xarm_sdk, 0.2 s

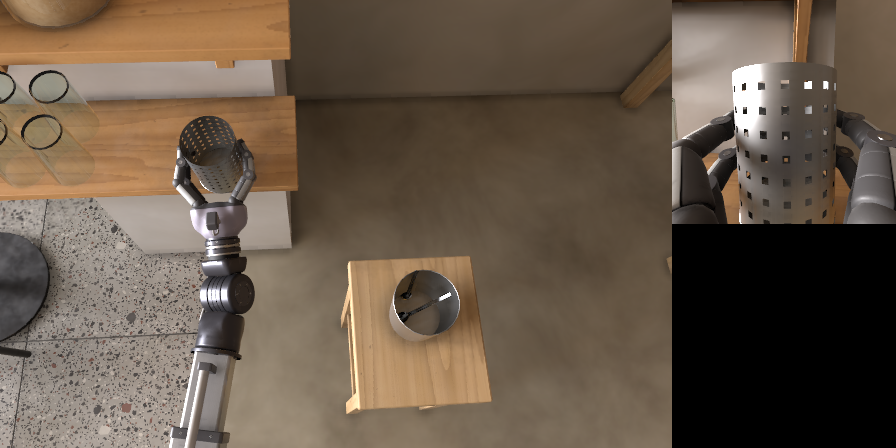R 949 -97 1043, 94 6 34, 5 -100 5, 82, tips 19 -48 146, 18 49 147, -18 46 146, -18 -43 147. Camera 485 -249 1885, 36 -6 -93, -6 -100 4
arm.set_servo_cartesian([948.8, -97.3, 1043.4, 9.2, -69.9, 174.1])
arm.set_gripper_position(552)
arm.move_thumb(18.6, -48.4, 146.3)
arm.move_index(18.4, 49.5, 146.8)
arm.move_middle(-18.4, 45.8, 146.5)
arm.move_ring(-18.4, -42.7, 146.6)

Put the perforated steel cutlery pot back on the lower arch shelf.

arm.set_servo_cartesian([980.3, -97.7, 1036.0, 3.4, -72.1, 180.0])
arm.set_gripper_position(451)
arm.move_thumb(18.4, -21.7, 143.7)
arm.move_index(18.4, 11.6, 140.6)
arm.move_middle(-18.4, 6.0, 137.7)
arm.move_ring(-18.4, -5.7, 137.6)
